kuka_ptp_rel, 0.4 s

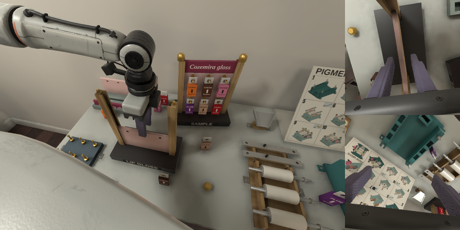R joints 105 72 -80 76 99 -97 -39, 509 -480 329, 28 19 -94, -70 71 -7, 128. L joints 109 58 -113 126 94 -84 -9, 358 254 155, -2 8 -100, 97 26 0, 36. Torso joints 390. Base. Head 28 49. Camera 139 36 556, 58 31 -75, 47 -88 0

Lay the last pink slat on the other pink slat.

L: PTP_REL {A1 -0.93, A2 3.22, A3 -0.09, A4 -11.26, A5 -1.02, A6 -2.65, A7 -14.08}
